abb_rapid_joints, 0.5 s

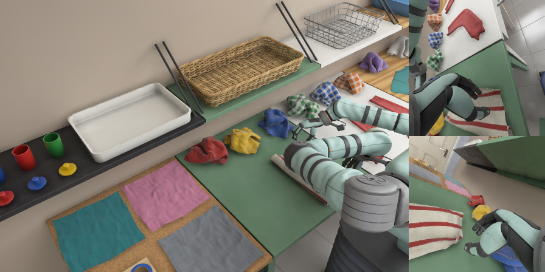R joints 36 38 -28 81 100 -56 -17, 548 -145 65, 0 40 -92, 67 68 29, 28, tips 12 19 104, 18 60 105, 3 60 105. L joints 79 0 -86 94 80 -113 95, 317 -125 74, 1 47 -88, -68 65 34, 29, tips 13 -19 104, 18 -60 105, 3 -60 106. Torso joints 238. Base. Camera -129 776 1028, 63 -43 -65, -58 -81 -4
T_ROB_R: MoveAbsJ [35.6,38.0,-27.7,81.4,100.3,-55.9,-16.8], vmax, fine, tool0;
T_ROB_R: g_MoveTo 28.0;
T_ROB_R: Set_thumb [12.3,19.1,104.3];
T_ROB_R: Set_index [17.5,59.9,105.0];
T_ROB_R: Set_middle [3.1,59.5,104.8];
T_ROB_L: MoveAbsJ [78.8,0.1,-85.7,94.1,80.3,-113.1,94.9], vmax, fine, tool0;
T_ROB_L: g_MoveTo 28.7;
T_ROB_L: Set_thumb [12.9,-18.7,104.4];
T_ROB_L: Set_index [17.8,-60.1,105.1];
T_ROB_L: Set_middle [3.1,-59.9,105.8];
Set_torso [237.7];
Set_base [0.0,0.0,0.0];

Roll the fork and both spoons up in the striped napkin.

T_ROB_R: MoveAbsJ [38.4,42.1,-31.0,86.2,96.4,-60.6,-11.4], vmax, fine, tool0;
T_ROB_R: Set_thumb [12.3,19.6,104.5];
T_ROB_R: Set_index [17.4,60.2,104.9];
T_ROB_R: Set_middle [3.2,59.3,105.5];
T_ROB_L: MoveAbsJ [74.3,13.7,-81.6,110.2,70.5,-103.1,89.8], vmax, fine, tool0;
T_ROB_L: g_MoveTo 28.9;
T_ROB_L: Set_thumb [12.9,-18.8,104.4];
T_ROB_L: Set_index [17.9,-59.9,105.0];
T_ROB_L: Set_middle [3.2,-59.2,106.1];
Set_base [-0.1,0.0,0.0];
